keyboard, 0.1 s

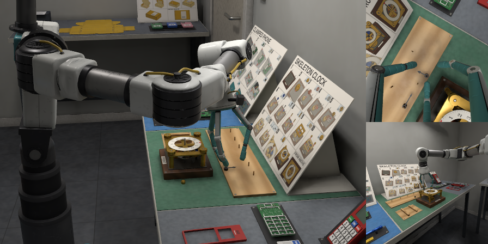R 129 632 1251, 16 96 -22, -98 13 -14, 55, tips 0 -34 200, 29 17 199, -30 17 200. Camera 683, 0 38 92, 100 1 0

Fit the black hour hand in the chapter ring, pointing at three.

> a1 w2 i1 q9 j3 x17 thumb 0 5 0 index -4 -3 0 middle 4 -2 0
